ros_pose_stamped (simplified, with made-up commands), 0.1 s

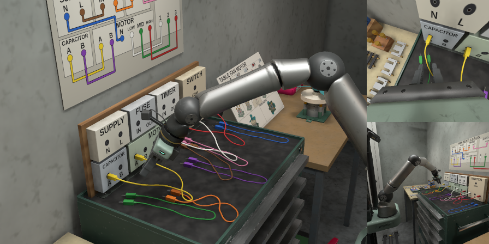R 686 209 1061, 52 25 -82, 43 -90 0, 22. Camera -7 1069 1732, 49 -76 -43, -85 -53 -3
pose: {position: {x: 0.6856, y: 0.2088, z: 1.0613}, orientation: {x: -0.931, y: -0.209, z: -0.293, w: 0.067}}
gripper: {position: 0.0218}

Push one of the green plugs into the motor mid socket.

pose: {position: {x: 0.6899, y: 0.2003, z: 1.0583}, orientation: {x: -0.931, y: -0.209, z: -0.292, w: 0.067}}
